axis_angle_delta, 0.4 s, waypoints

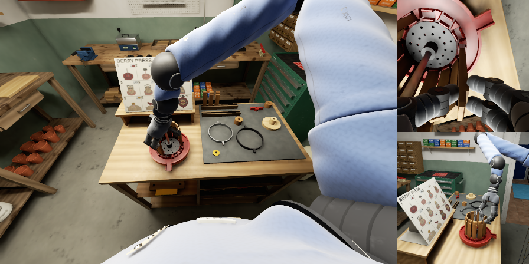R 525 106 1043, 19 33 -93, -82 57 4, 7, tips 0 -15 176, 15 15 178, -15 14 178. Base. Head -10 50. Camera 132 -18 1539, 63 -11 -77, -18 -98 0

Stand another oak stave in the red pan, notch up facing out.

position: 0.0 -0.2 -0.4; rotation: 0.06 0.05 1.00 1.2; gripper: 0.0; thumb: 0.0 1.0 -0.5; index: 0.0 -0.9 -0.3; middle: 0.0 -0.8 -0.3
base: 0.0 0.0 0.0
